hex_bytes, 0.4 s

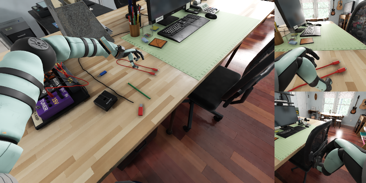R 509 180 169, -49 77 42, 65 0 76, 0, tips 14 34 90, 16 44 91, 6 37 57. L -11 423 536, 60 75 -29, -44 0 -90, 41, tips 13 -3 98, 13 -76 99, 5 -37 62. Base. Head 16 38. Camera 480, -5 78 63, 100 7 0

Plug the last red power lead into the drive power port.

800800800800800800FFF8008008008008008008008008008838539417CF7FD82F7D6800800800800800800800800800800800800800800
